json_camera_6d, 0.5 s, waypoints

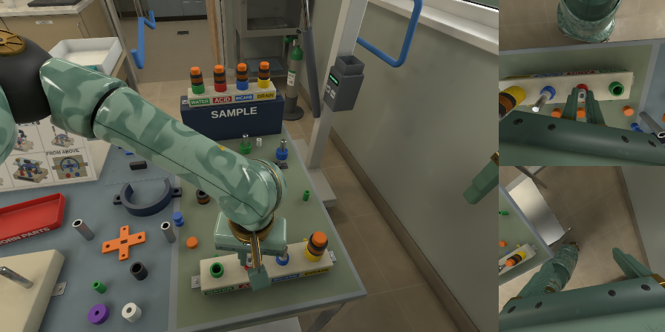R 397 46 358, 0 71 71, 100 6 -7, 110. L 2 179 461, 0 71 71, -99 -8 8, 15. Base. Head 5 45. Camera 1364, 0 -71 -71
{"right": {"position": [0.397, 0.046, 0.358], "rotation": [0.092, -0.702, 0.706, 0.996, 0.065, -0.066], "gripper": 0.110}, "left": {"position": [0.002, 0.179, 0.461], "rotation": [-0.114, 0.700, -0.705, -0.993, -0.084, 0.078], "gripper": 0.015}, "base": [0.000, 0.000, 0.000], "head": [0.086, 0.785]}

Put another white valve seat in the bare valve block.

{"right": {"position": [0.397, 0.046, 0.357], "rotation": [0.092, -0.702, 0.706, 0.996, 0.065, -0.066], "gripper": 0.110}, "left": {"position": [0.001, 0.179, 0.462], "rotation": [-0.114, 0.700, -0.705, -0.993, -0.084, 0.078], "gripper": 0.028}, "base": [0.000, 0.000, 0.000], "head": [0.086, 0.785]}
